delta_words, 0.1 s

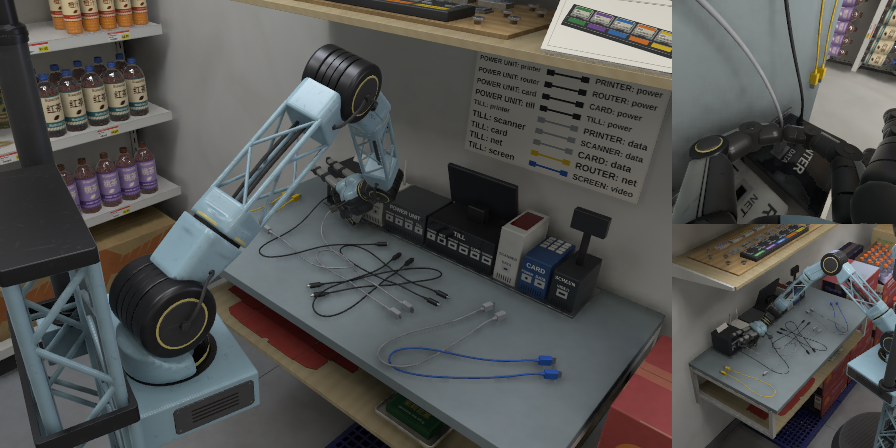R 23 803 1558, -41 58 71, -45 -80 39, 0, tips 0 -15 158, 30 124 157, 0 7 159, -30 122 159. Base. Camera 851, 1 49 87, 100 -2 0

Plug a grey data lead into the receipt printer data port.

R right 7 up 2 away 3 tipaway 4 tipleft 4t500507497i500500500m500489493r500504496 B500500500
